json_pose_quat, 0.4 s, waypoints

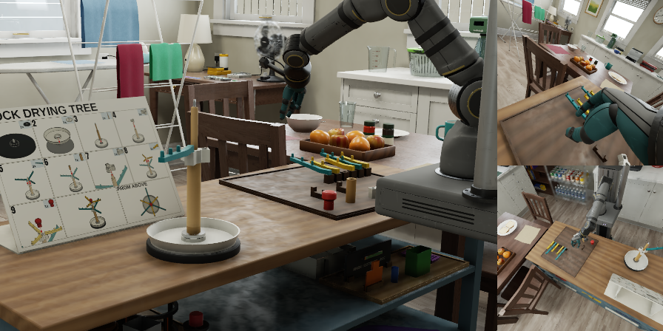R 577 19 210, 35 9 -93, 25 -97 1, 14, tips 12 21 105, 13 58 105, 6 36 63. Base. Camera -715 1465 495, 69 -70 -21, -71 -70 2
{"arm": {"position": [0.577, 0.019, 0.210], "rotation": [0.020, -0.975, -0.127, -0.180], "gripper": 0.014, "thumb": [0.012, 0.021, 0.105], "index": [0.013, 0.058, 0.105], "middle": [0.006, 0.036, 0.063]}, "base": [0.000, 0.000, 0.000]}

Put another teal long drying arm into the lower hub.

{"arm": {"position": [0.602, -0.116, 0.145], "rotation": [0.001, -0.984, -0.021, -0.174], "gripper": 0.013, "thumb": [0.012, 0.021, 0.104]}}
